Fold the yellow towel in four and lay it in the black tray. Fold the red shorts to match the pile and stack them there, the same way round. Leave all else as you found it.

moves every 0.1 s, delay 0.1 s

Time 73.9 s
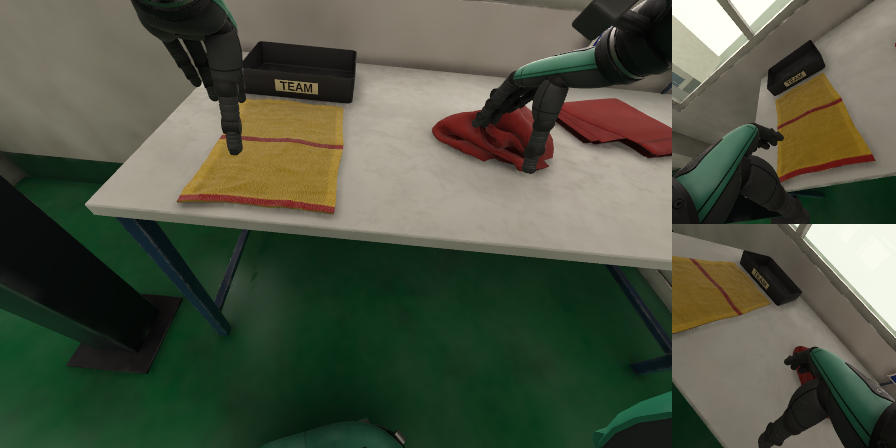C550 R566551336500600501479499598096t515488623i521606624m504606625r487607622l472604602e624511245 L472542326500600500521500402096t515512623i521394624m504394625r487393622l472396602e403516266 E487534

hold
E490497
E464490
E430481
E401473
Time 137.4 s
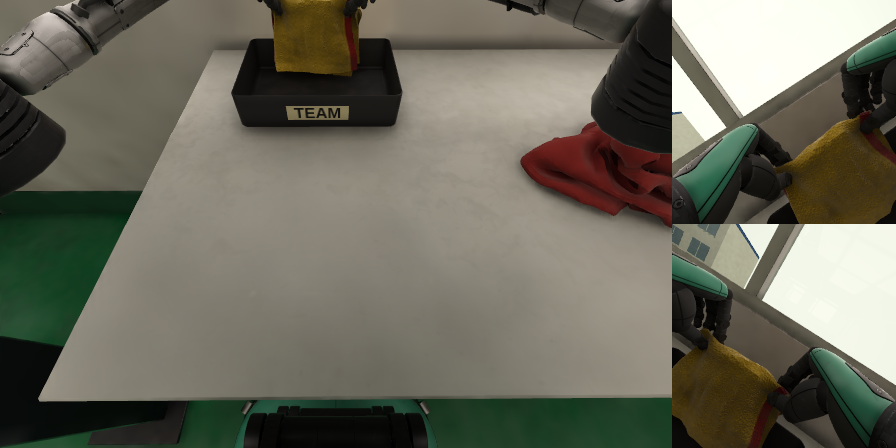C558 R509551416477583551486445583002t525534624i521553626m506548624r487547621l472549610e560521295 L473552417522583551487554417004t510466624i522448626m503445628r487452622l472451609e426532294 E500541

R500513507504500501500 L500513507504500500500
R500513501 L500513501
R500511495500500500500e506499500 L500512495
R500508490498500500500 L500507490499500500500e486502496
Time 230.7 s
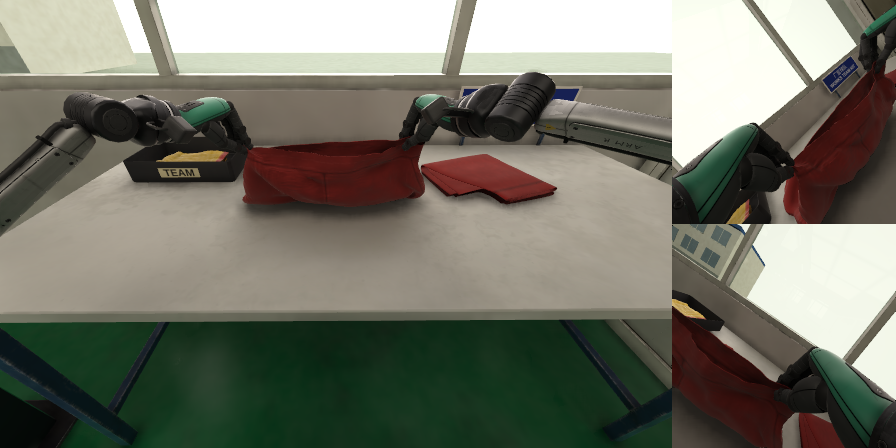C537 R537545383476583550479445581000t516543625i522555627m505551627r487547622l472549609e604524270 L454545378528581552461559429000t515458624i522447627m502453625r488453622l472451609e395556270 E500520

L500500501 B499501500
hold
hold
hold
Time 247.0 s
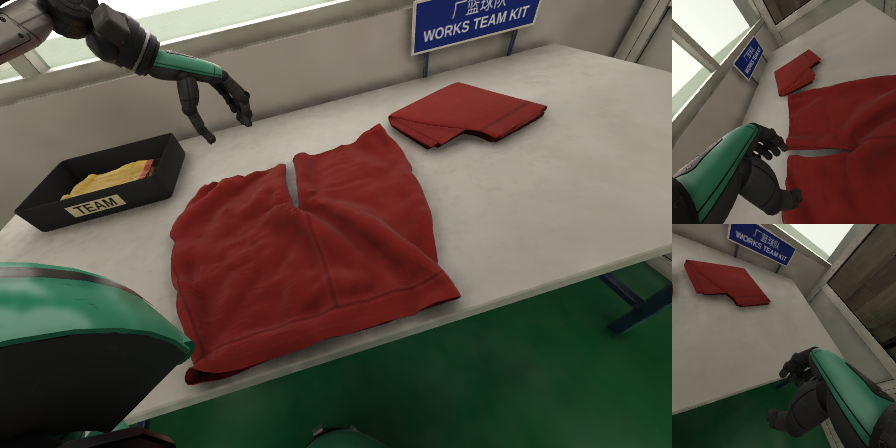C546 R589545292494600504553500585047t515515624i521578625m504578625r487578622l473580609e613516192 L442548364504600496424500434057t515489624i521417626m504417625r488416622l473415609e383514279 E533533

L466504509
L466505510500501500500
L466505510500501500500
L467504511
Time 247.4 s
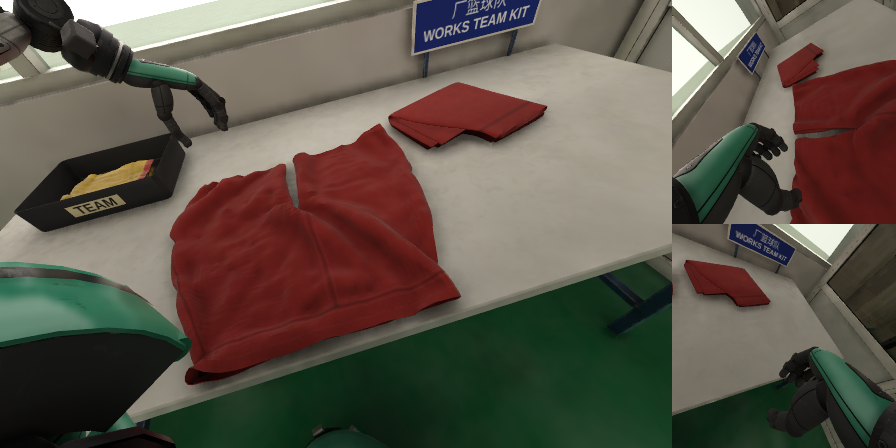C546 R589545292494600504553500585047t515515624i521578625m504578625r487578622l473580609e613516192 L428550368504600496424501436057t515489624i521417626m504417625r488416622l473415609e383515278 E533533

L467505511500501501500
L467506512
L467506512500501501500
L467507512
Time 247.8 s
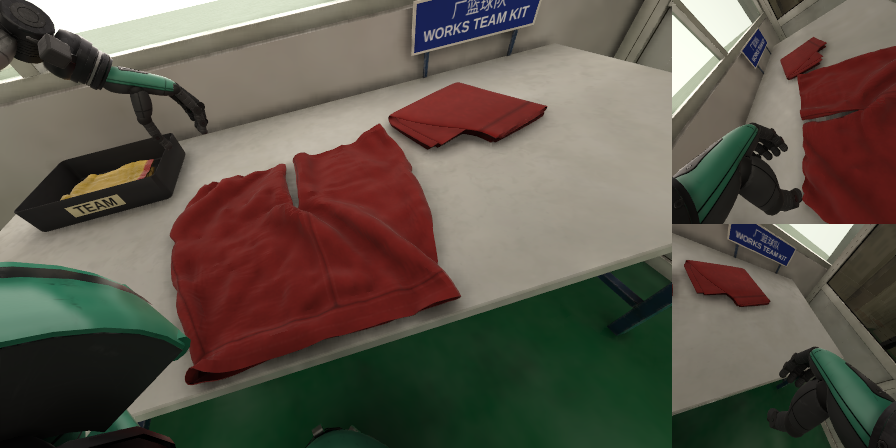C546 R589545292494600504553500585047t515515624i521578625m504578625r487578622l473580609e613516192 L414552373504600496423500436057t515489624i521417626m504417625r488416622l473415609e383518281 E533533

L467506513500501500500
L470506512500502500500
L475505511
L481504509
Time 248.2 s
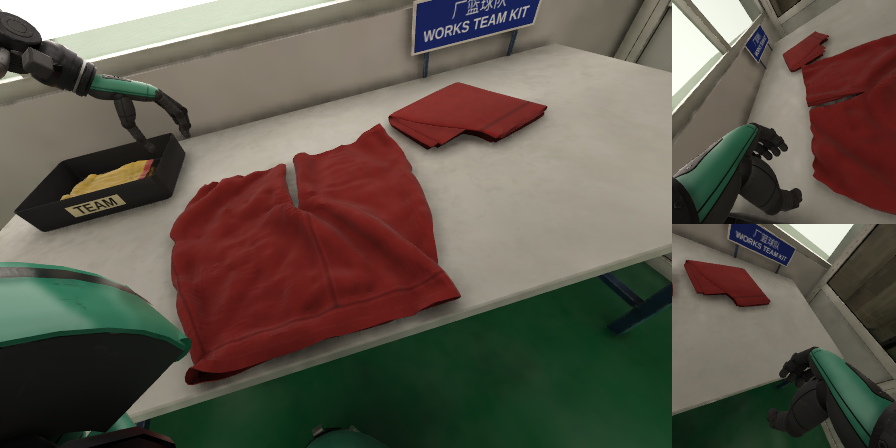C546 R589545292494600504553500585047t515515624i521578625m504578625r487578622l473580609e613516192 L402555379504600496421501438057t515489624i521417626m504417625r488416622l473415609e385522286 E533533

L487502506500500501500
L493501502
hold
hold
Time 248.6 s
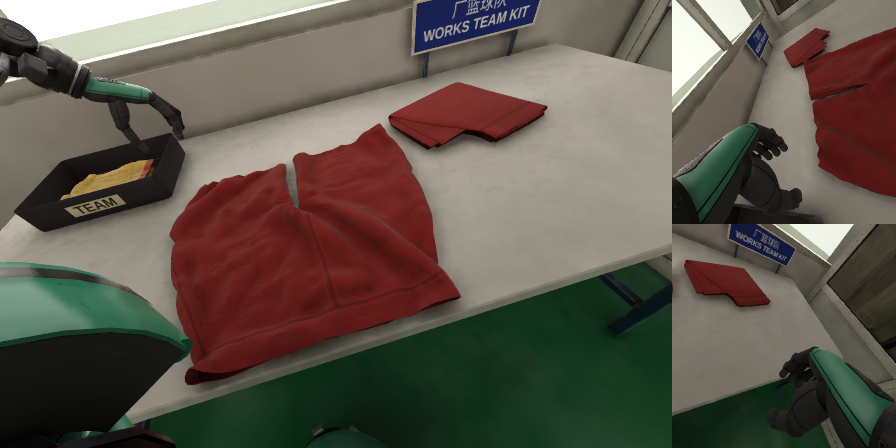C546 R589545292494600504553500585047t515515624i521578625m504578625r487578622l473580609e613516192 L397556381504600496421500438057t515489624i521417626m504417625r488416622l473415609e387526291 E533533

L500500500
Lt500496501i500502500m500502501r500503500l500504500
L501501499t500490501i500508500m500508501r500508500l500509500
L503503498500501500500t500487500i500512500m500512500r500512500l500513500
L505506497500502500500t500488500i500512500m500513500r500512500l500513500
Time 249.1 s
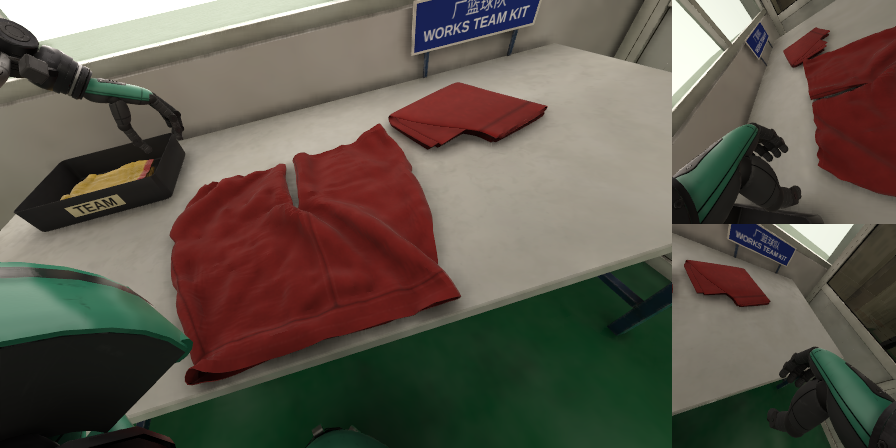C546 R589545292494600504553500585047t515515624i521578625m504578625r487578622l473580609e613516192 L397556381503600496421500438047t515484625i521422626m504422626r488421622l473421609e387525291 E533533

L507508497500502500500t500489500i500513500m500513500r500512500l500512500
L507510496500502500500t500490500i500513500m500512500r500513500l500511500
L508512496501502500500t500490500i500506500m500506500r500506500l500505500
L509513495501503500500t500495499i500506499m500506499r500506500l500504500
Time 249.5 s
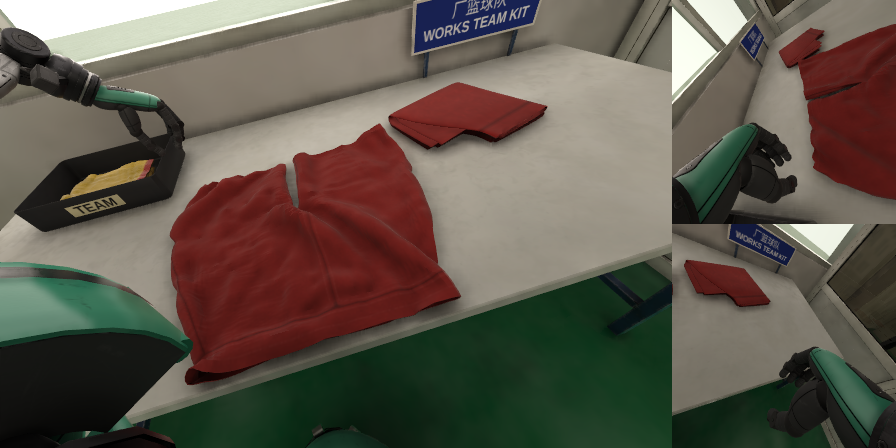C546 R589545292494600504553500585047t515515624i521578625m504578625r487578622l473580609e613516192 L400560379503600496419500441018t515470625i521438626m504437626r488437622l472436609e386524289 E533533

L508513495500503500500t500499499m500501499l500502500
L508513495500503500500t501495498i500506499m500503499
L507513496501503500500t500499500i500501500m500501500
L507513496501503500500t500496499i500501500m500501500
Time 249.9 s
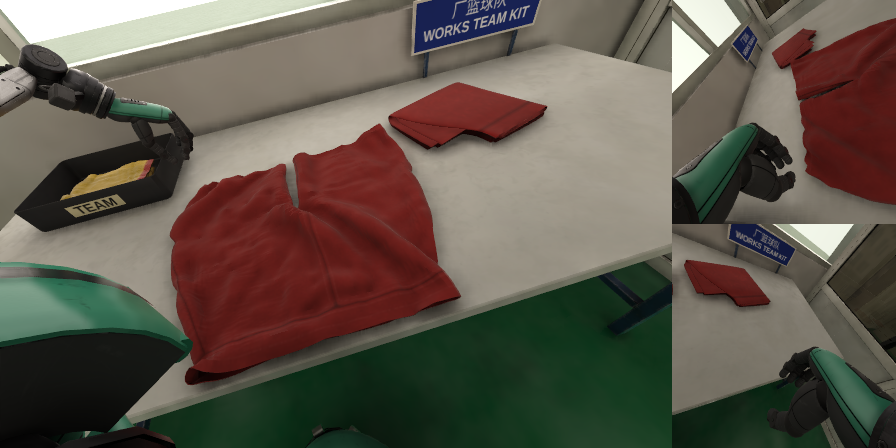C546 R589545292494600504553500585047t515515624i521578625m504578625r487578622l473580609e613516192 L403565377502600496417500444008t515465623i521443625m504441625r488440622l472439609e385523286 E533533

L506514496500502500500t501489497i500505498m500503499
L506514496500502501500t500501500i500499500m500501500
L505514496500503501500t500499500i500501500
L505514496t500496499i500502500m500501500
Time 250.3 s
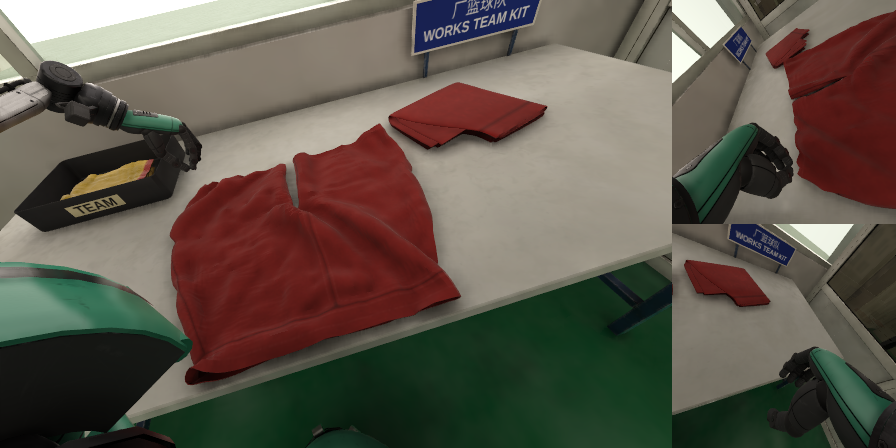C546 R589545292494600504553500585047t515515624i521578625m504578625r487578622l473580609e613516192 L406571376502600497415500447002t516460622i521444624m504443625r488441622l472439609e384522285 E533533

L505514496t501491497i500505498m500502499
L505514496t499504502i500497501m500499501
L504515496m500498501
L503514496
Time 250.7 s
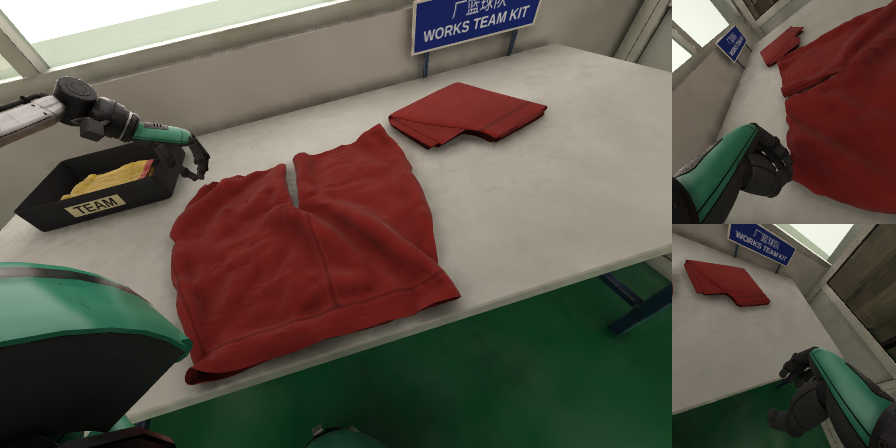C546 R589545292494600504553500585047t515515624i521578625m504578625r487578622l473580609e613516192 L408577375502600497414500448001t515459623i521444625m504443625r488441622l472439609e384522284 E533533

L502512497
L502508498
L502506499
L501503499
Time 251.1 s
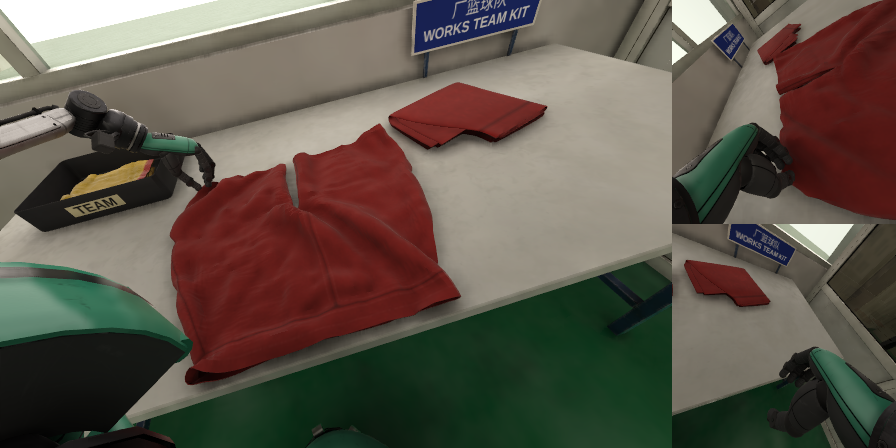C546 R589545292494600504553500585047t515515624i521578625m504578625r487578622l473580609e613516192 L409582374502600497414500448008t514464625i521442626m504441625r488441622l472439609e384522284 E533533

hold
hold
hold
L499502500
L500504500
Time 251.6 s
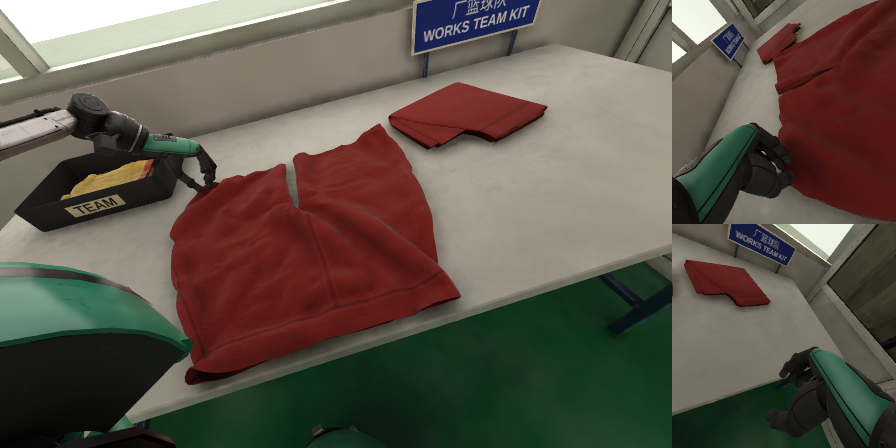C546 R589545292494600504553500585047t515515624i521578625m504578625r487578622l473580609e613516192 L409582373502600497414500448008t514464625i521442626m504441625r488441622l472439609e384522283 E533533

L500506500
L500506500
hold
hold
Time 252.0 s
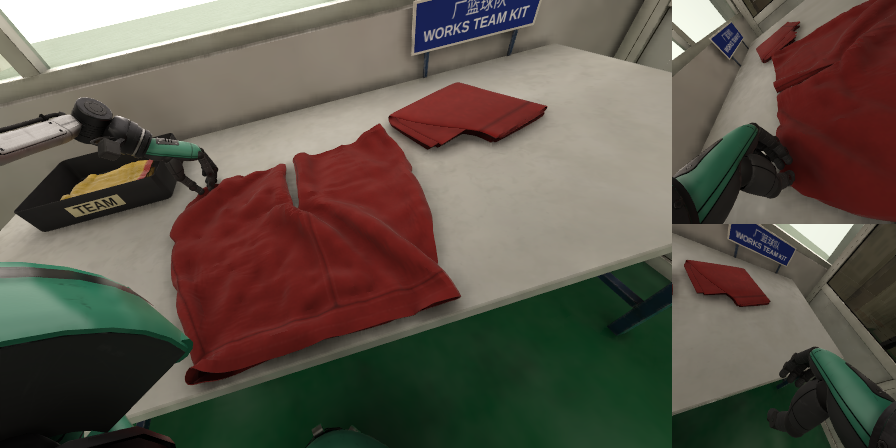C546 R589545292494600504553500585047t515515624i521578625m504578625r487578622l473580609e613516192 L409585373502600497414500448008t514464625i521442626m504441625r488441622l472439609e384522284 E533533

hold
L500501499
L500502499
L500502500
Lt501501500
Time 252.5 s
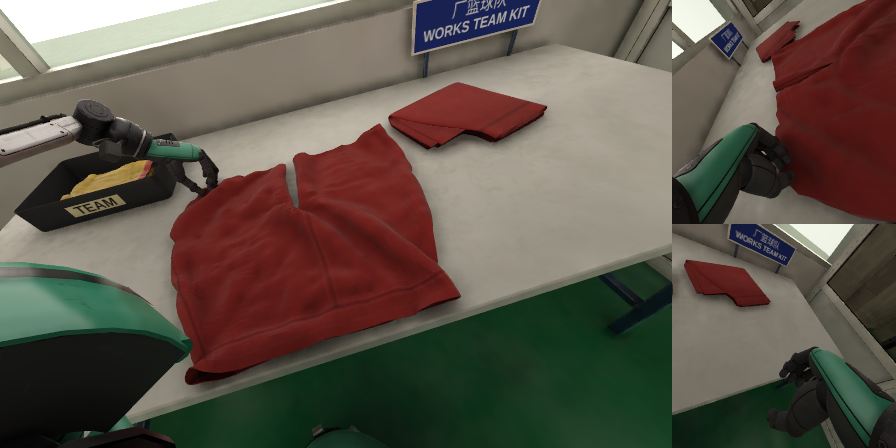C546 R589545292494600504553500585047t515515624i521578625m504578625r487578622l473580609e613516192 L409585373502600497414500448008t514464625i521442626m504441625r488441622l472439609e384522284 E533533

hold
hold
L500501499
L500503500
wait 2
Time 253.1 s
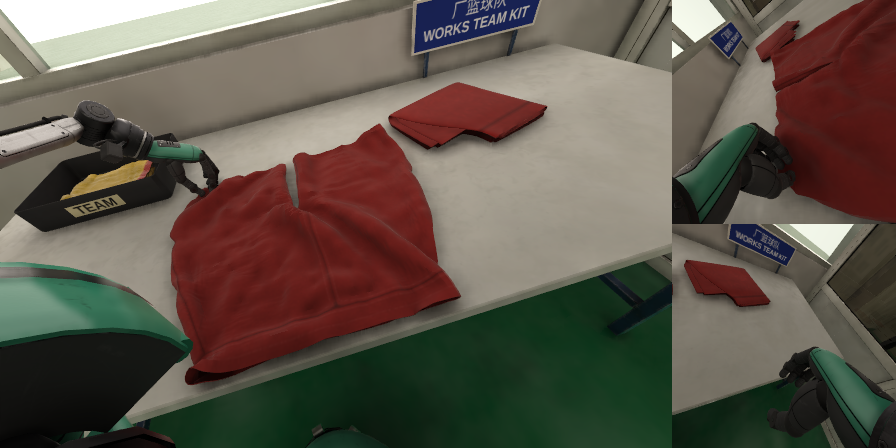C546 R589545292494600504553500585047t515515624i521578625m504578625r487578622l473580609e613516192 L409586373502600497414500448008t515465624i521442626m504441625r488441622l472439609e384522284 E533533

hold
L500502499t499500500
L500503499
Lt499501500
L500503500
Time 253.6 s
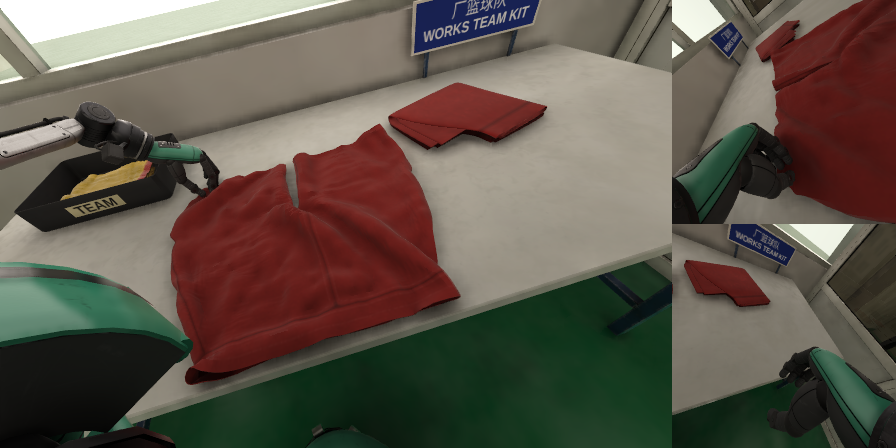C546 R589545292494600504553500585047t515515624i521578625m504578625r487578622l473580609e613516193 L409586374502600497414500448008t515464624i521442625m504442625r488441622l472439609e384523284 E533533

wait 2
L498503499
L497503499
L495503499
L493503498t500501500i501499500
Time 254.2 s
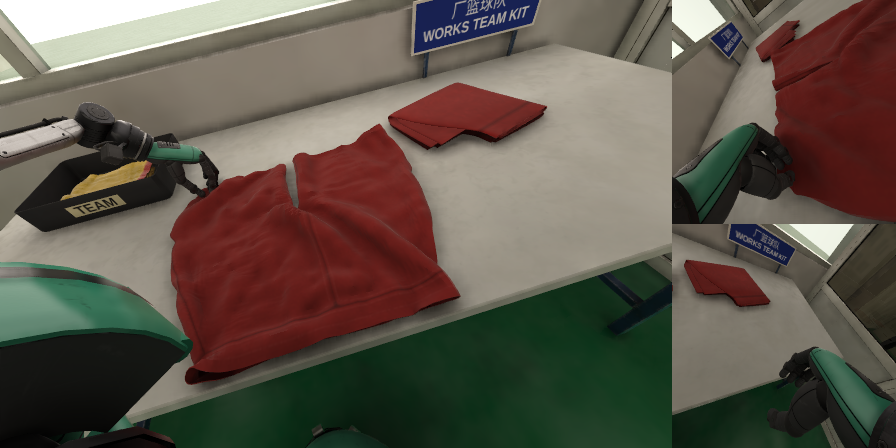C546 R589546292494600504553500585047t515515624i521578625m504578625r487578622l473580609e613516193 L408586373502600497414500448008t515465624i521442625m504442625r488441622l472439609e383523284 E533533

L491503497m499499501
L490503497
L490503497i500499500
L489503497m500499501
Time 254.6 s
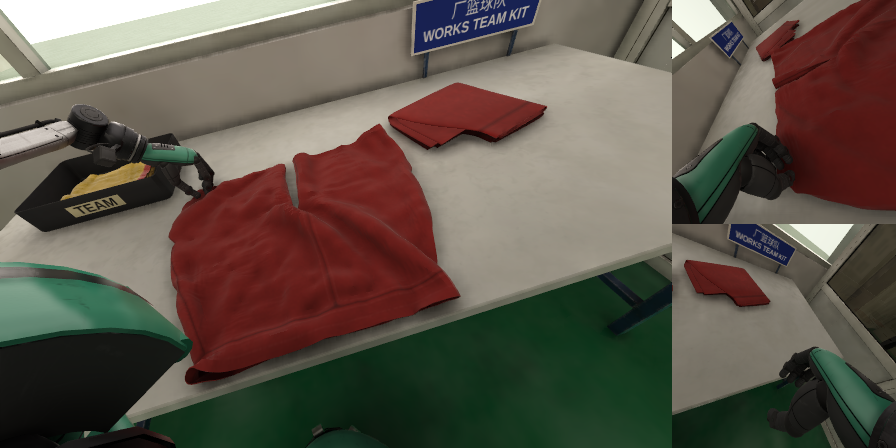C546 R589545292494600504553500585047t515515624i521578625m504578625r487578622l473580609e613516193 L405586373502600497414500448008t515464624i522441625m503442625r488441622l472439609e383522283 E533533

L489503497
L490503497500500500500
L490503497
L490503497t499502501i499500500
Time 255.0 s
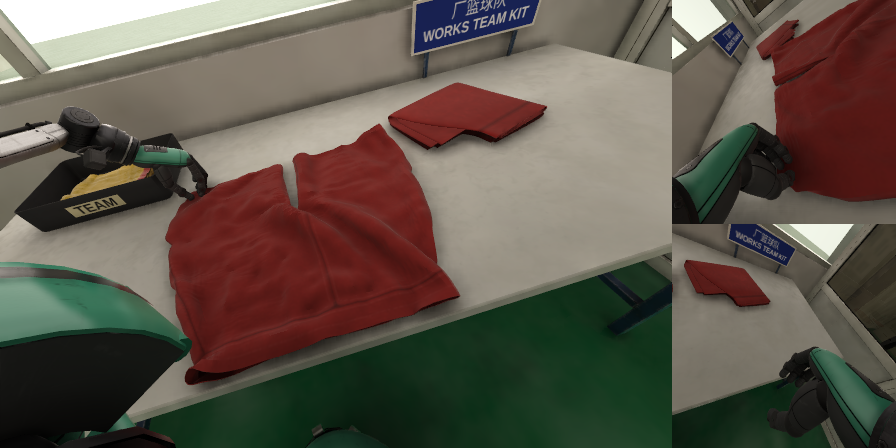C546 R589545292494600504553500585047t515515624i521578625m504578625r487578622l473580609e613516193 L402586371502600498414501448008t515464624i521441625m504442625r488441622l472439609e383522283 E533533

L490503497
L490503497
L490503497t499503501i500501500m501498501
L491503498
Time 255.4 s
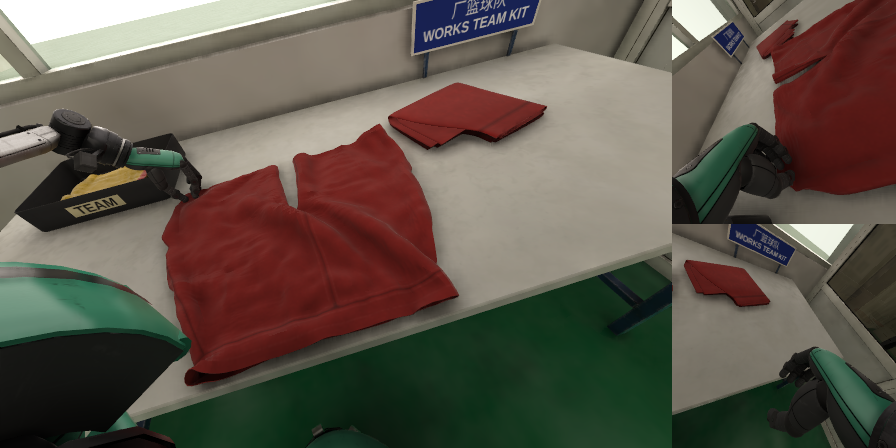C546 R589545292494600504553500585047t515515624i521578625m504578625r487578622l473580609e613516193 L398586370502600497414501448008t515464624i521441625m504442625r488441622l472439609e383521282 E533533

L493503498
L495503499i500501500
L496503499
hold
